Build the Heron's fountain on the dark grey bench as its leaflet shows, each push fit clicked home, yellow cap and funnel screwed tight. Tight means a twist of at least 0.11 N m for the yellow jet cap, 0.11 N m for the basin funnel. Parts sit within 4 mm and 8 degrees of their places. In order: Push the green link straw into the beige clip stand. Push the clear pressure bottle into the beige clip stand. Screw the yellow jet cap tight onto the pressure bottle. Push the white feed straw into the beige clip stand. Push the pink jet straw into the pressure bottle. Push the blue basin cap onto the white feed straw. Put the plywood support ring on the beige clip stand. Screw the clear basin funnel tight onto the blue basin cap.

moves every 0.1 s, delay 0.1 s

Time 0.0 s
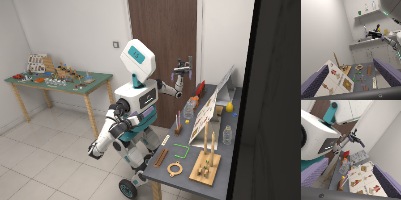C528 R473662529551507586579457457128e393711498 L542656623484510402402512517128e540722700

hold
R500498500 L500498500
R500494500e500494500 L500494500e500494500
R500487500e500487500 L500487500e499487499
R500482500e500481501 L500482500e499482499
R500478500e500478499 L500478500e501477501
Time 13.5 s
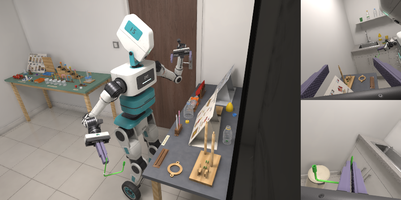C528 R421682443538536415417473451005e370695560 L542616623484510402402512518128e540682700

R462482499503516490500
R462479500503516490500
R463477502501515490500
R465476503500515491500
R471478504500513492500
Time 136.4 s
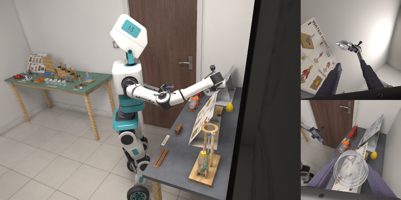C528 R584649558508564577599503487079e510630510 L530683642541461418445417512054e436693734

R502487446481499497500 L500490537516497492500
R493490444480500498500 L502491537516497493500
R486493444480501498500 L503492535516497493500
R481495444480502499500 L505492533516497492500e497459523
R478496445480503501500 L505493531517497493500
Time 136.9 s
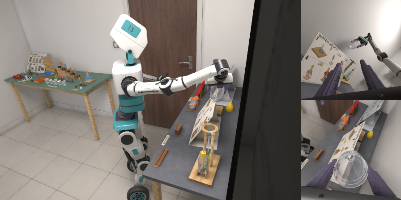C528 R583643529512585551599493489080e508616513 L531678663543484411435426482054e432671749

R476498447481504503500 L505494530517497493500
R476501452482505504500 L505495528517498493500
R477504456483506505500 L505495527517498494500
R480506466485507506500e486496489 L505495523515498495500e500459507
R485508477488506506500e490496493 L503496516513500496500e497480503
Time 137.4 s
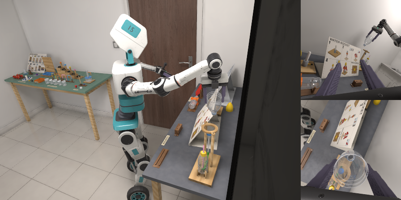C528 R572643504510597522598493483079e502614506 L532675678547506412429443459054e431650756

R489508484490506505500e494499495 L502497513512500496500e492498499
R491509487491506505500e496501496 L502496515513499496500
R491510490492506506500e498501498 L502494518515500495500
R494508494495505505500e498501500 L502494518517500495500
L502494517518500496500
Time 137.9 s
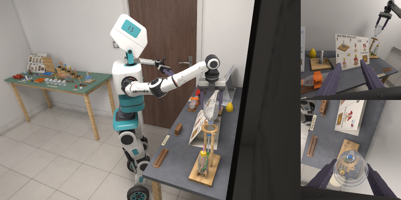C528 R566649494501600500596499472079e498614503 L534673688548528417426463444054e427647756

L500494516519501497500
R500500500 L499494515519501497500
L499494513518502497500
L498493512518502498500
L498494511516502498500
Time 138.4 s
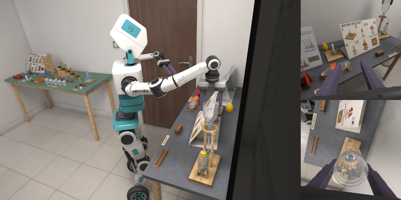C528 R565649493500600500596500471079e498614503 L533669696549553431423489437054e427645756

L498495509513502499500
L498496505509502500500
L499498502
L500500500
hold
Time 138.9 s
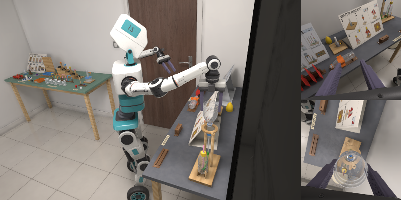C528 R565649493500600500596500471079e498614503 L532667699548564440422500438054e429642757

hold
R500507500499500499500
R500518500
R499523500
R500523500
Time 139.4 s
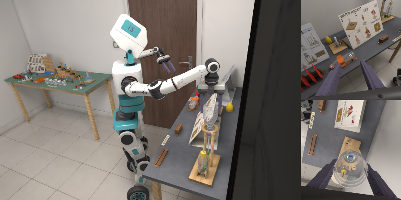C528 R565655493501600499596499471080e496617500 L532667699547564440422500438054e429642757

R500518500
R500512500
R500509501
R500509500
R500508499
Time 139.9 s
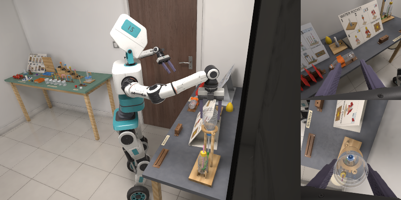C528 R565662494501600499596499471080e494620498 L532667699547564440422500438054e429642757

L500500500
hold
hold
R501503500500513500500
R501505500500528500500
R500505499499540500500
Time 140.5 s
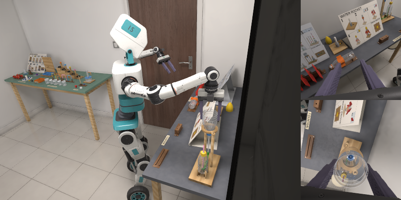C528 R565663494501600500591499458079e494621498 L532667699548564440422500438054e429642757

R500505498499548500500
R501505498500551500500
R500505498500552500500
R500505498500552501500
R500504498500552501500e499499501
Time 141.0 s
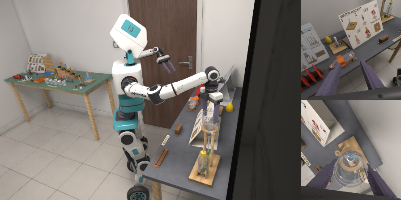C528 R565663494500600499523499403079e495621498 L532667699548564440422500438054e429642757

R500504498500552501500e498498501
R499504499500552500500
R499504499500553501500
R499504499500553501500
R500504499500552501500
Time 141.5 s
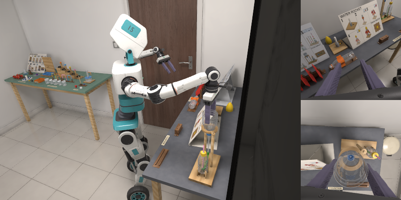C528 R565664493499600500431499427079e495621498 L532667699548564440422500438054e429643757

R499504499500552501500
R499504500500552501500
R499504500501552501500
R499504499501552501500
R499503499500552501500e497499499
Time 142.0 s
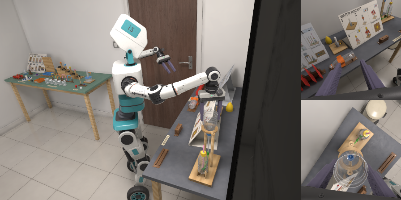C528 R565664493499600501401499517080e495621498 L532667699548564440422500438054e429643757

R499503500500552501500
R500503500501551500500
R500503500501543500500
R500503500501533501500
R500503500501519501500
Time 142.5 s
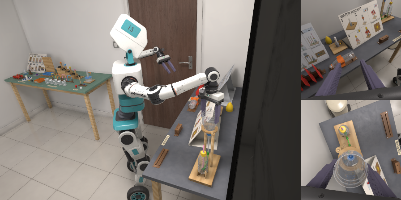C528 R565664493501600501450499587079e494621498 L532667699548564440422500438054e429642757

hold
hold
R500501500
R500500500500500500517
hold
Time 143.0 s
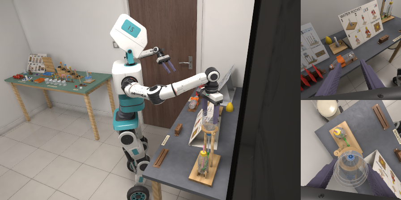C528 R565664493500600501460499592079e494621498 L532667699547564440422500438054e429642757

hold
hold
hold
hold
R500500500501498500500
R500500500500488500500
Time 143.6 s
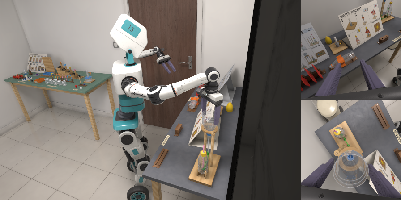C528 R565664493500600501460499591096e494621498 L532667699547564440422500438054e429642757

R500500500500475500500
R500500500500462500500
R500500500500453500500
R500500500499450500500e501497501
R500500500499449500500
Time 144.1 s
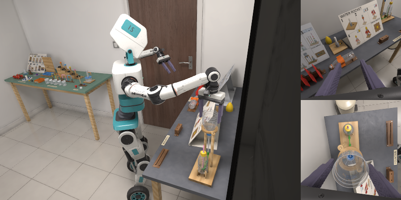C528 R565664493499600502413499549096e495621498 L532667699547564440422500438054e429642757

R500499500500449500500
R500500499500450500500
R501500499500450500500
R500500500500449500500
R500500500500449500500
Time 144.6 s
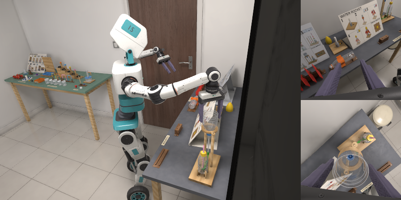C528 R565664493498600500410499456096e496621499 L532667699547564440422500438054e429642757

R500500500500450500500
R501500500500450500500
R501500500500449500500e497497500
R500500500500449500500
R500500501500451500500
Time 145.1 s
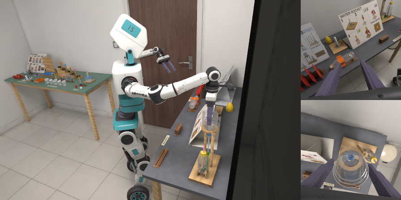C528 R565664493499600499486499401096e495620499 L532667699547564440422500438054e429643757

R500501500500458500500
R500500500500468500497
R500500500500482500500
hold
hold
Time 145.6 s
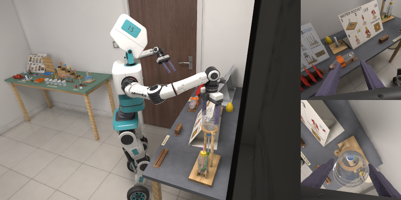C528 R565664493500600498543499410096e495621498 L532667699547564440422500438054e429643757

hold
hold
hold
R500500500500500500497
hold
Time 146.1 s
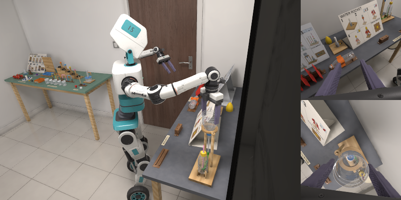C528 R565664493500600498543499410090e495621498 L532667699547564440422500438054e429643757

R500500500500500500497
hold
R500500500500500500497
hold
R500500500500500500497
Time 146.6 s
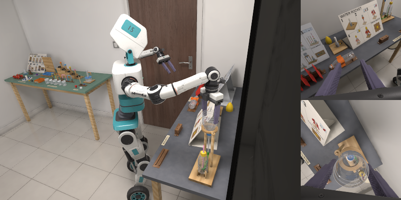C528 R565664493500600498543499410084e495621498 L532667699547564440422500438054e429643757

hold
R500500500500500500497
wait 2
R500500500500502500497
R500500500500512500500
R500500500500525500500
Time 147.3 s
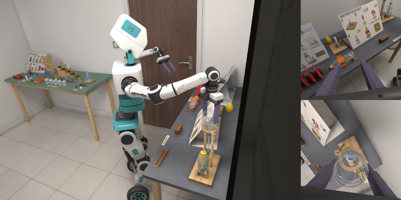C528 R565664493500600499540499408080e495621498 L532667699547564440422500438054e429643757

R500501500500537500500
R500501500500545500500
R500501499500547500500
R500501499500548500500
R500502500500549500500e499498500
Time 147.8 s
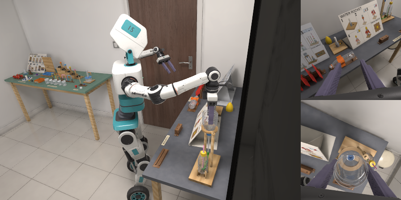C528 R565664493499600499465499406079e496621499 L532667699547564440422500438054e429643757

R500502500500548500500
R499502500500548500500
R499502499500549500500
R500503500500549500500
R500503500500547501500
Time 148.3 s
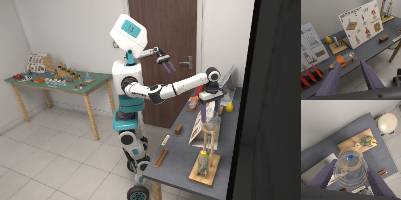C528 R565664493499600500404499472079e495621498 L532667699548564440422500438054e429643757

R500503499500540501500
R500503499500531500500
R499503499500517500500
hold
R500503500500501501500
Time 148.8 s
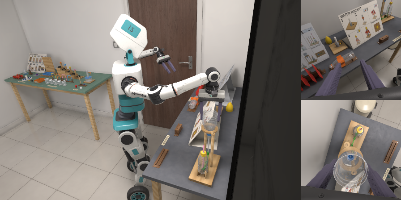C528 R565664493499600501404499527079e495621498 L532667699548564440422500438054e429643757

hold
hold
R499501499500500500490
R500500499500500500517
R500500499
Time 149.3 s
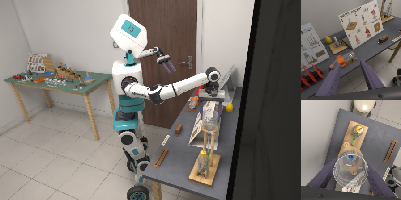C528 R565664493499600501404499527079e495621498 L532667699547564440422500438054e429643757

hold
hold
hold
hold
hold
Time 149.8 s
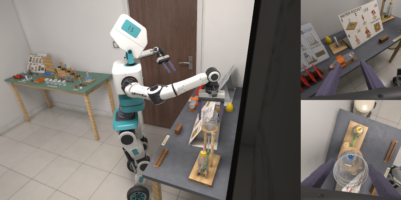C528 R565664493499600501404499527096e495621498 L532667699547564440422500438054e429643757

hold
R500485500
R500470501
R501462504496499499500
R502462508491499498500e502479509
R502467516486498497500e498479506
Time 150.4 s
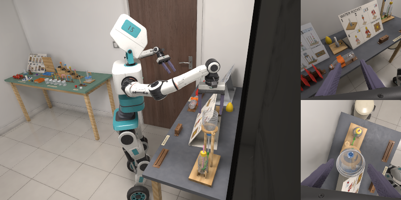C528 R566649495501600495404502527096e497614502 L532667699547564440422500438054e429643757

R502473524484498497500e496483505
R502478530483499498500e500481509
R502482532483499499500e503477514
R501483526484500501500e505474520
R500483517485502503500e506472525
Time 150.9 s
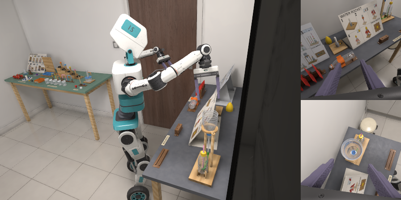C528 R566637510506593463403514522096e497602509 L532667699547564440422500438054e429643757

R499483508488504504500e506474525
R499485501491504504500e504480521
R499492499e502489512
R500497499
R500500499
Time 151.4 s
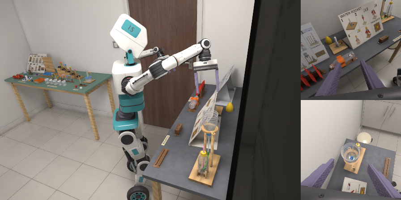C528 R565631511500587450404513524096e499593518 L532667699547564440422500438054e429642757

hold
hold
hold
hold
hold
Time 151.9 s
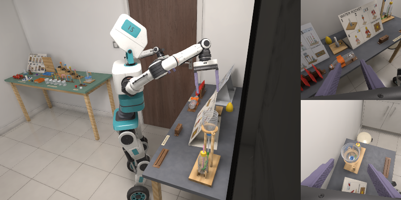C528 R565631511500587451404513524096e499593517 L532667699547564440422500438054e429642757

hold
hold
hold
hold
hold
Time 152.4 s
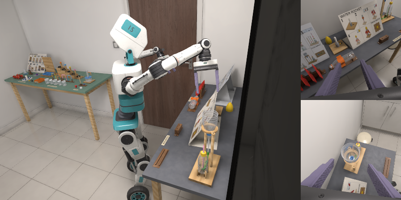C528 R565631511500587451404513524096e499593517 L532667699547564440422500438054e429642757

done
